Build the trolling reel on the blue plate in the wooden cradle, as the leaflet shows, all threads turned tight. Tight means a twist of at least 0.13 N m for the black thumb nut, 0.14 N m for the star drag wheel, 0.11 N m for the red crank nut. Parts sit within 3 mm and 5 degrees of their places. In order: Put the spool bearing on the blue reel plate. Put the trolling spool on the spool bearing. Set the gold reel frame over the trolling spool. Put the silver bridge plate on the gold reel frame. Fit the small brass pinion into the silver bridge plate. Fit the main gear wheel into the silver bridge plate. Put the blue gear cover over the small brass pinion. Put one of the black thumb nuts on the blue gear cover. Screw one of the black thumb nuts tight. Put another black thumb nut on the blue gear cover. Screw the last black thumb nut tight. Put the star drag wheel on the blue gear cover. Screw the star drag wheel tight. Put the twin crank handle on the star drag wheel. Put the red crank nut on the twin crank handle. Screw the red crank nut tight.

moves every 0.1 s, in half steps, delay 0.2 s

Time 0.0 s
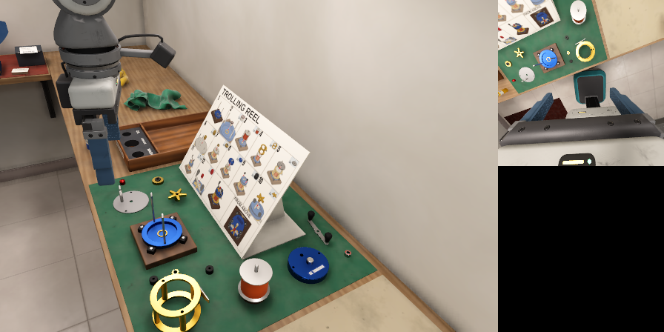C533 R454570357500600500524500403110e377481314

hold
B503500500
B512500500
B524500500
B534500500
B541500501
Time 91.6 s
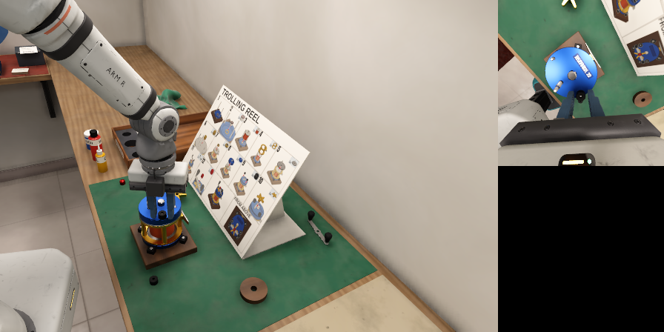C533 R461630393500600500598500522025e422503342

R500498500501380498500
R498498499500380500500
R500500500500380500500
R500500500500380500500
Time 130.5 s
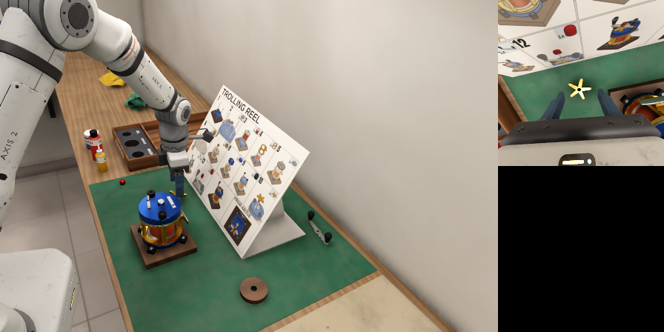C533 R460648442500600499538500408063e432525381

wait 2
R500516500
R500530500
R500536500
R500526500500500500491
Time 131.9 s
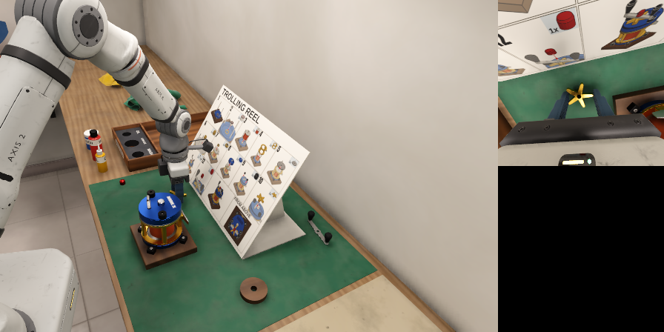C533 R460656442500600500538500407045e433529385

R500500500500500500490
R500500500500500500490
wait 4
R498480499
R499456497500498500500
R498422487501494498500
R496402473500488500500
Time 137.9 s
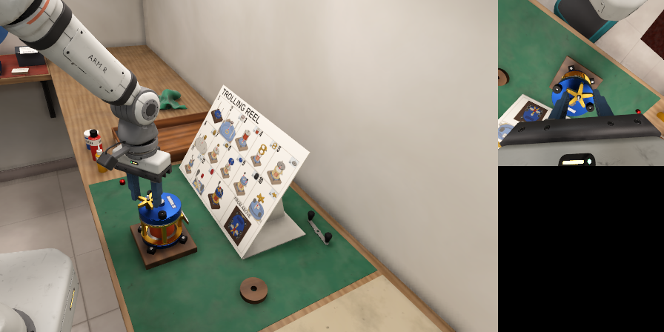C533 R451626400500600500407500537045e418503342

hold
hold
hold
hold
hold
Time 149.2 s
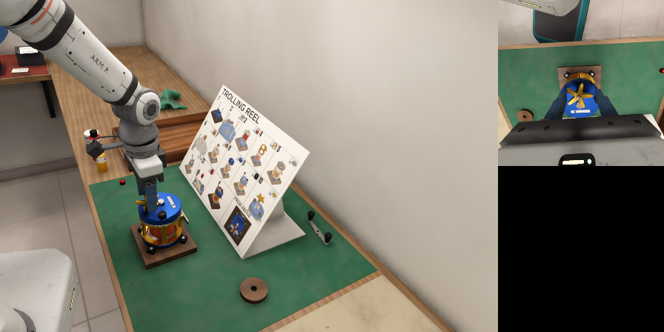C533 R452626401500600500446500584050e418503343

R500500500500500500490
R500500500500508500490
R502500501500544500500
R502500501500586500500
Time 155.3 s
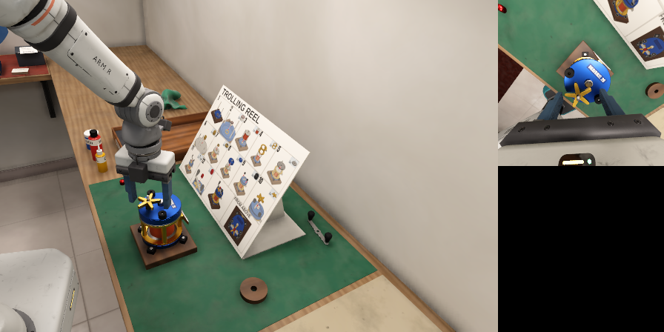C533 R453626399500600500600500492070e419503343

R498500504501380498500
R498500504500380500500
R496498503500380500500
R495500502500388500460
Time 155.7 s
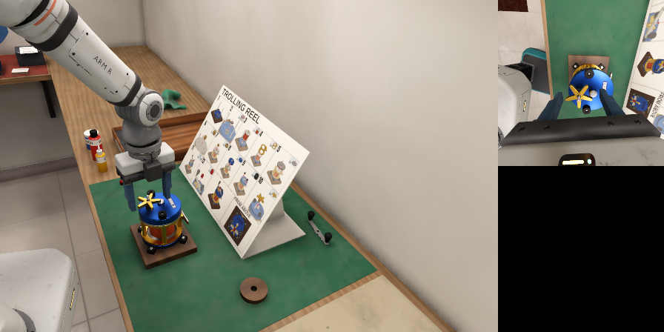C533 R453627400500600500565500576070e419503343

R497500501500426500460
R500500500500470500460
R500498500500496500460
R500498500502500501460
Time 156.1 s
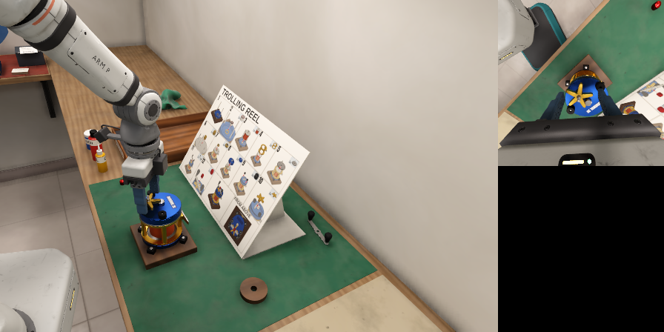C533 R452627401500600500509500600059e418503343

R500498500502500501490
R500498500500508500490
R501498498500548500490
R503498499500590500500
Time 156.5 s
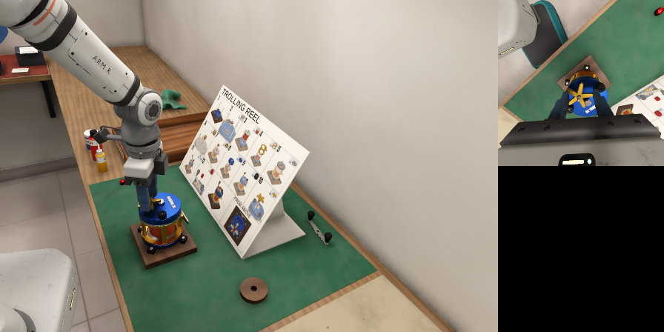C533 R453627401500600500506500600045e418503343

R504498497500614500500
R504498497500618500500
R504498497500620500500
R502498496500620500500
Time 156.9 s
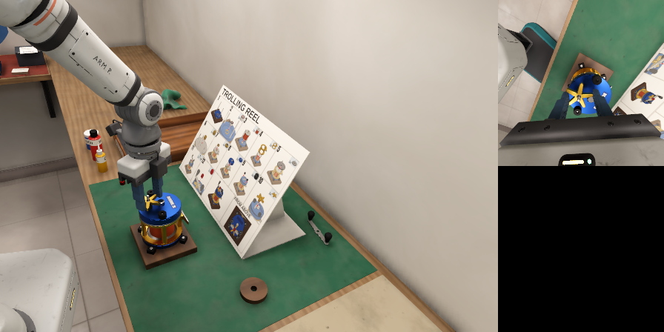C533 R453627400500600500563500578045e419503343

R502498496500620500500
R500498496500618500500
R500498496500618500500
R500498496500620500500
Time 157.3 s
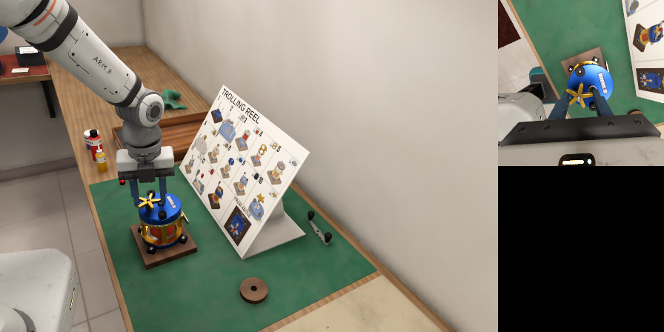C533 R453627400500600500599500516045e419503343

R499498497500620500500
R497498496500620500500
R497498496500620500500
R497498496500620500500
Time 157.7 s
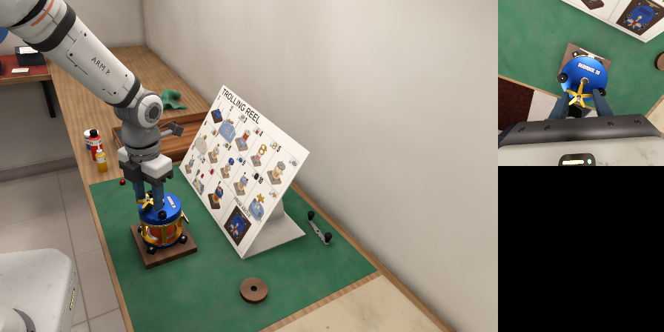C533 R453627399500600500572500430045e418503342

R496498498500620500500
R496498498500620500500
R497498501500618500500
R497498501500618500500
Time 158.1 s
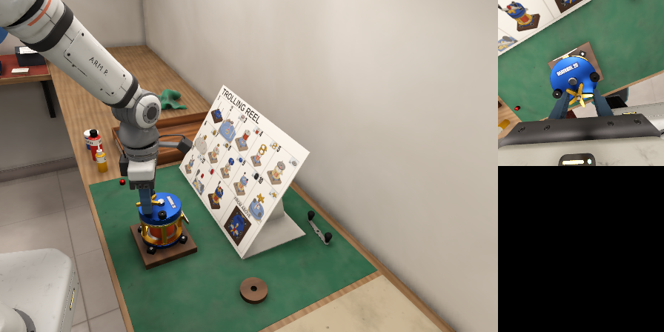C533 R452627399500600500496500400045e418503342

R497498501500620500500
R497498501500620500500
R499498502500620500500
R499498502500614500500
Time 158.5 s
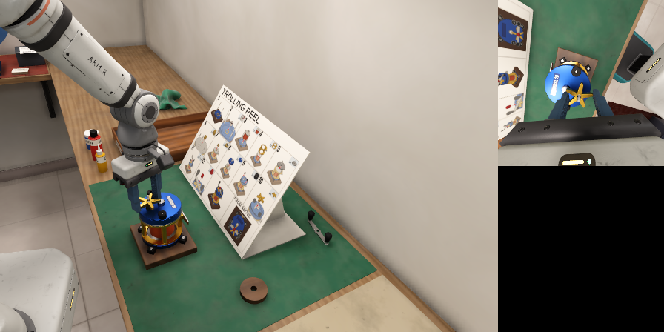C533 R452627399500600500431500428045e418503342

R499498502500590500500
R500498500500560500500
R500498500500536500500
R500498500500524500500
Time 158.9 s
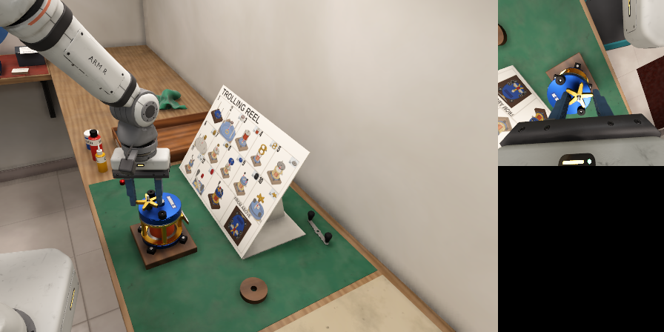C533 R451627400500600500400500500045e418503343

hold
hold
hold
hold
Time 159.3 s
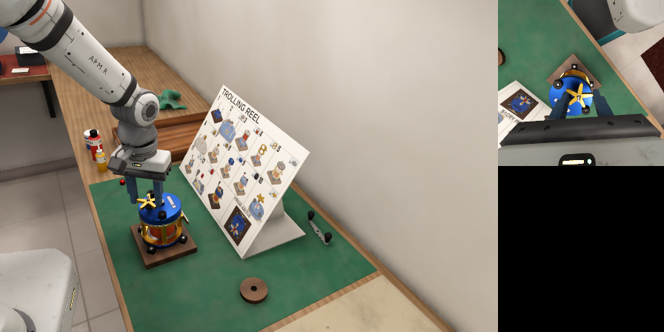C533 R451627400500600500401500512045e418503343

hold
hold
R499496497
hold
hold
R499496497500504500510
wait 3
R500500500
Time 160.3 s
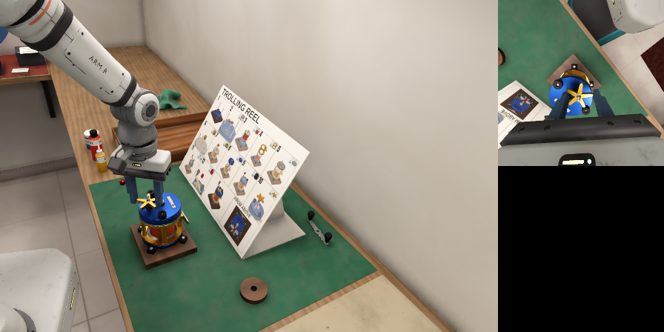C533 R451627400500600500401500513051e418503343

hold
R500492500
R500474500
R508460498500500500478
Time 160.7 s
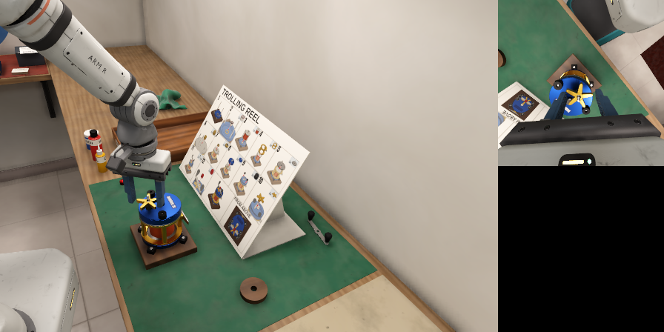C533 R451626400500600500401500514055e418503342

R520452493500498500500
R540460485500494500500
R562470479500490500500
R582492472500486500500
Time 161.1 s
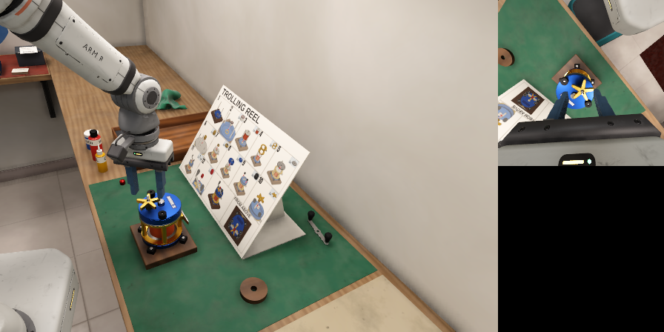C533 R454618399500600500401500513043e416501338

R592512468500482500500
R598532467500478500500
R601544466500474500500
R599550465498474499500
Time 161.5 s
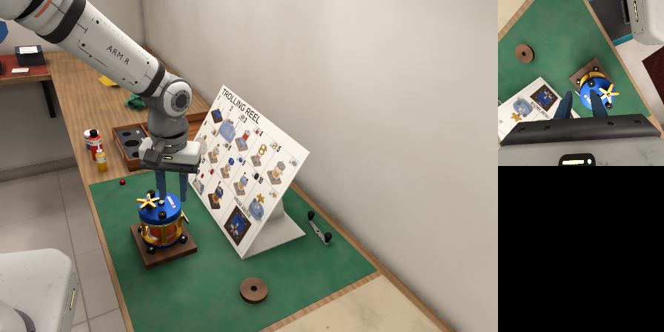C533 R473619392500600500400500500033e423503339

R598550467498478499500
R590544469499484497500
R576534473501490498500
R557520479
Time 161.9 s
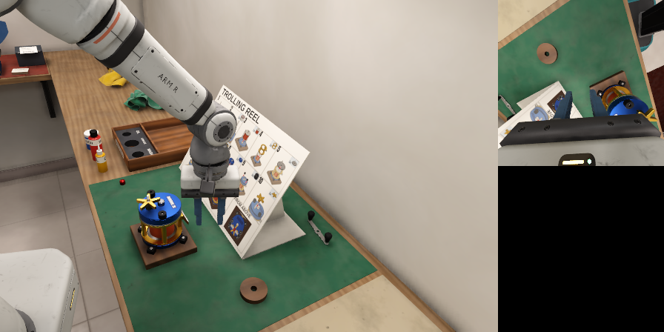C533 R490628386499600500401499486033e433506343

R539510487
R523504492
hold
R503500499
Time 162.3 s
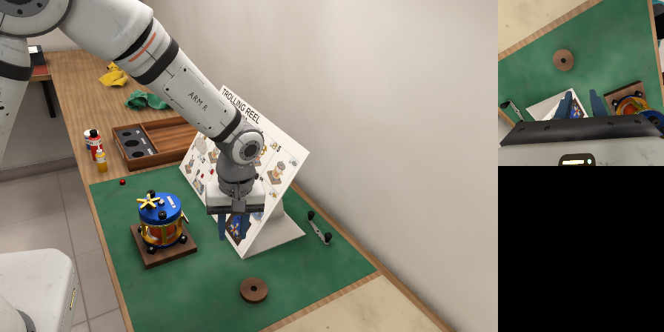C533 R501632382500600500401500483033e443510344

hold
hold
hold
hold
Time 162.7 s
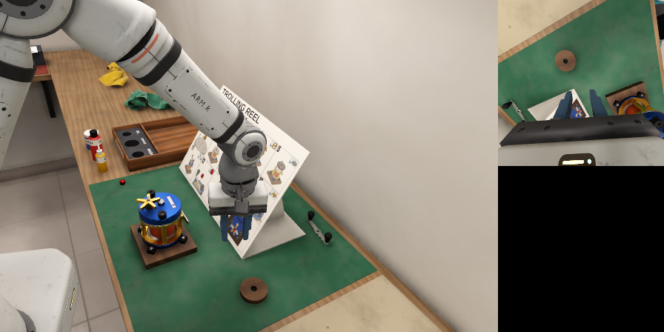C533 R502632382500600500401500483033e443510344

hold
R499500502
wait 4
R498494499e500494500
R498480499e500480500
R500464500e500466500
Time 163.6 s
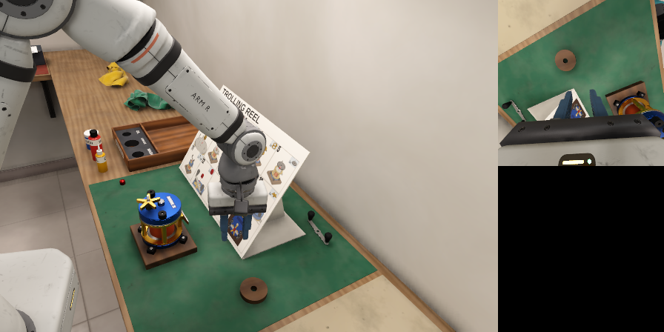C533 R502632382500600500401500483033e443510345

R500452500e498456499
R500444500e495452497
R500446500e496452498
R500450500e498454499
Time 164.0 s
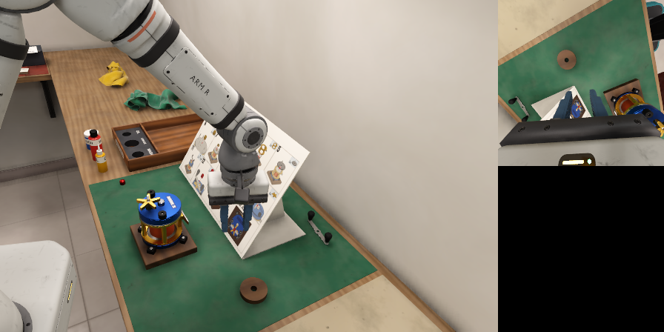C533 R501624382500600500401500483033e443504344

R500456500e500456500
R500456500e500456500
R498458499e502456501
R500456500e502456501
